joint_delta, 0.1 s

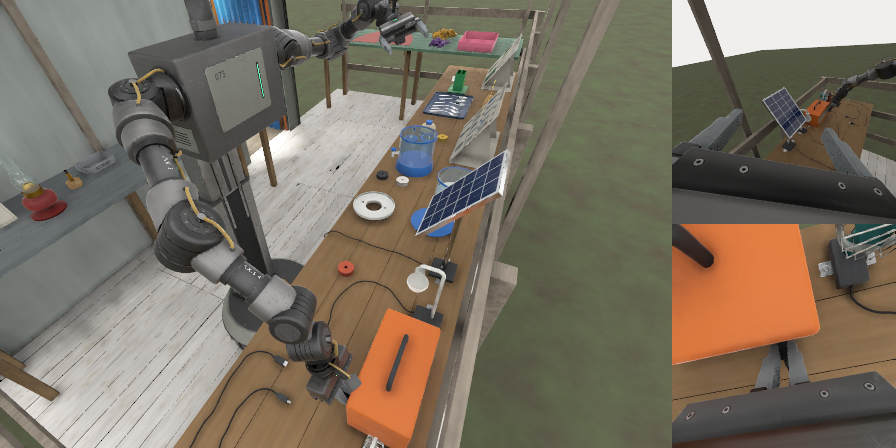R joints 72 33 -115 47 -34 4 111, 683 -423 849, 35 2 -94, 5 -100 0, 12. L joints -23 75 58 117 -48 32 -113, 453 432 1370, 66 -73 -19, -74 -59 -32, 110. Torso joints 872. Camera 824 -646 1635, -39 62 -68, 87 50 -4

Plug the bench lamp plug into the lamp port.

R501502499502501502496522
